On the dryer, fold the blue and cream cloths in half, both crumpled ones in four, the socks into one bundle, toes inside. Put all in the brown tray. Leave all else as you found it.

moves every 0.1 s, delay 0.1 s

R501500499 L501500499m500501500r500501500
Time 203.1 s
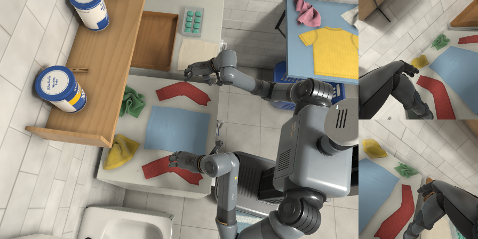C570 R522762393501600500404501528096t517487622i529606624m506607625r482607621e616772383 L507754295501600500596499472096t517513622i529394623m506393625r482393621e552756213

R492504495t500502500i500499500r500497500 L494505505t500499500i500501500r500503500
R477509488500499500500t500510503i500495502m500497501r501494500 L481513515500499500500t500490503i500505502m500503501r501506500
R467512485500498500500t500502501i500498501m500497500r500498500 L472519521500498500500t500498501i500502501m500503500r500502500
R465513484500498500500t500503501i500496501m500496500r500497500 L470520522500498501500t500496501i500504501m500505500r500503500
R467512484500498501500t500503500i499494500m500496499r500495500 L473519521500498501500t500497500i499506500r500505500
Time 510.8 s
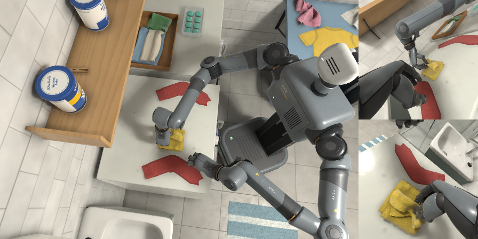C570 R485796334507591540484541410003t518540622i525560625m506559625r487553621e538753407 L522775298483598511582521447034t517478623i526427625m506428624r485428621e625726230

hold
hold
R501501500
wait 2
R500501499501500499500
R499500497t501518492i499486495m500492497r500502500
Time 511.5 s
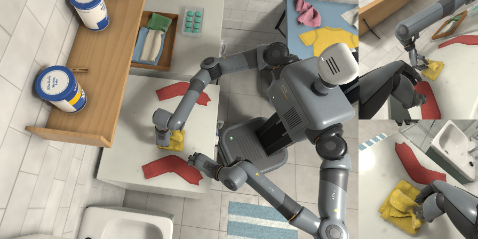C570 R485797333507591542484542411003t518540622i525559625m506559625r487553621e538753405 L522775299483598511582521447034t517478623i526427625m506428624r485428621e625726230

R499499496501500500500t500501499i500497499m500500499r499508500
R500499497502500500500t499494501i500501500m500501500
R500498497t499487502i501507500m500508500r499508500
R500496496501500500500t499492501i500503500m500503500r500503500
R500495496499500500500t499489501i501507500m500507500r499507500
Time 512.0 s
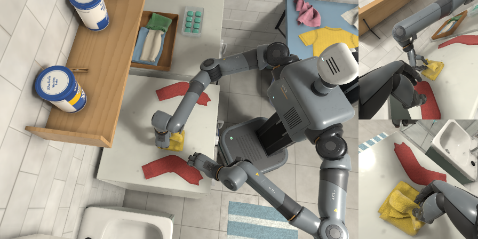C570 R485796332508590544484545412012t517534623i525561625m506562625r486561621e537752402 L522775299483598511582521447034t517478623i526427625m506428624r485428621e625726230

R500493496497500500500t500498500i500501500m500501500r500503500
R499490495497500501500t500494500i501506500m500506500r499508500
R499487495496500501500t500499500i500502500m500501500r500503500
R500486496496500501500t500494500i501507500m500506500r499507500
R500488498496500501500t500499500i500502500m500501500r500502500
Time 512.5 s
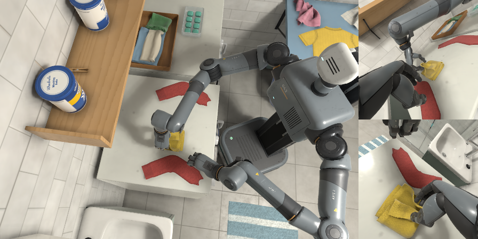C570 R484791329507591540484541410028t517524624i525569625m506569625r485569621e536750402 L522775299483598511582521447034t517478623i526427625m506428624r485428621e626726230

R500488502493500501500t500495500i500505500m500505500r500505500
R501489506489500502500t500499500i500501500m500501500r500501500
R502489510487500502500t500497500i500502500m500503500r500502500
R502489513487500502500t500499500m500501500
R502490513488500502500
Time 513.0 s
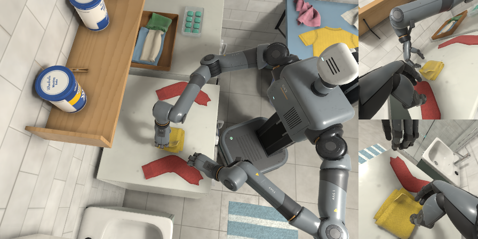C570 R485784330504597525483525405036t517521624i526573625m506573625r485573621e538753410 L522775298483598511582521447034t517478623i526427625m506428624r485428621e626726230

R502492512488500502500i500499500m500499500r500499500
R502495510488500502500t500501500i500499500r500499500
R502497508489500502500
R501499505493500501500
hold
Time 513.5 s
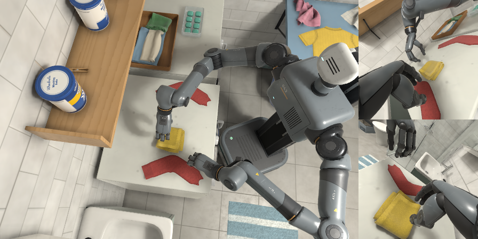C570 R486780335500600503483502402036t517520624i526573625m506573625r485573621e543759423 L522775299483598511582521447034t517478623i526427625m506428624r485428621e626726230

hold
R500501499
hold
R502505504498500500500t500499500i500501500m500501500r500501500
R506513512496499501500
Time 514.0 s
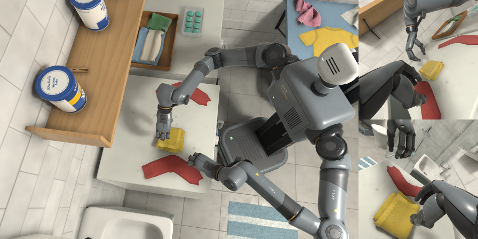C570 R486780335500600500483500402036t517521624i526573625m506573625r485573621e543759423 L522775298483598511582521447034t517478623i526427625m506428624r485428621e626726230

R509519517494499501500t500498500i500502500m500502500r500502500
R509520518493499501500i500501500r500501500
R508519516493499501500i500501500r500501500
R507519513493499501500t500499500m500501500r500501500
R505518509493499501500t500498500i500501500m500501500r500502500
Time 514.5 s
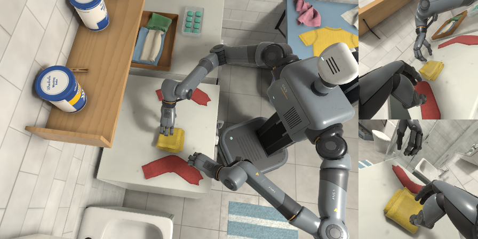C570 R490788343498599489484489402039t517519624i526574625m506575625r485575621e552767433 L522775299483598511582521447034t517478623i526427625m506428624r485428621e626726230

R504518507494499501500i500501500m500501500
R502517504495499501500
R501517502
R500516500
R500515499
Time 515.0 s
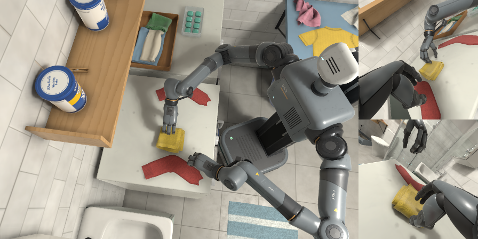C570 R491797346497598479486479403042t516517624i526575625m506576625r485576621e559772437 L522775299483598511582521447034t517478623i526427625m506428624r485428621e625726230

R500514499
R500514498
R500511498
hold
Rt500502500i500499500m500499500r500498500
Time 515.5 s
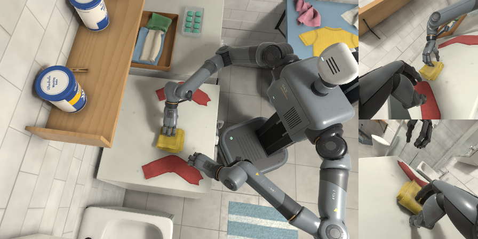C570 R491804345497598479486479403042t516517624i526575625m506576625r485576621e560774436 L522775299483598511582521447034t517478623i526427625m506428624r485428621e626726230

R500502501499500500500m500498500
R500502501498500500500t500503500i500498500m500499500r500495500
R500502500498500500500t501510498i500494499m500497499r501494500
R500502500497500500500t501518496i499490498m500495498r501494500
R500501501496500501500t502526493i499485497m500492498
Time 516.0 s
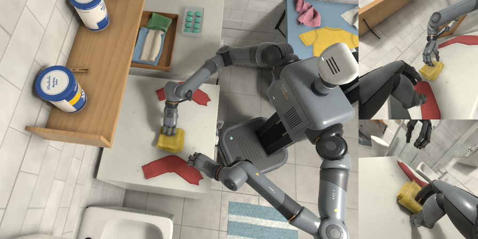C570 R491804345497597477486477404036t517521623i526573625m506574624r485572621e561774436 L522775299483598511582521447034t517478623i526427625m506428624r485428621e626726230

R500501501496500501500t503525491i499484496m500491498r500497500
R500501501496500501500t502516495m500492499r500496500
R500501501494500500500t501509497m500494499r500495500
R500501501493500501500t501505499i499492498m500496500r500495500
R500502501493500501500i499492499m500496500r500496500
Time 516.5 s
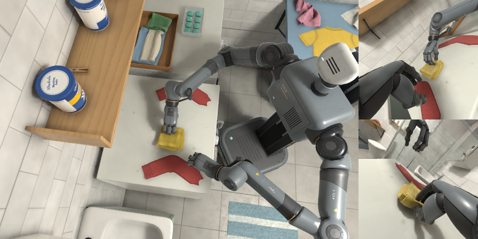C570 R491803345496595469487468406007t518542619i525564623m506565623r486565621e564776437 L522775299483598511582521447034t517478623i526427625m506428624r485428621e626726230

R500502502492500501500t500502500i499493499m500497500r500497500
R500501502490500501500t500505499i499492498m500496499r500497500
R500502503488500502500t500504499m500496499r500497500
R500502503486500502500t501509497i499490497m500495499
R501502503484500502500r500498500
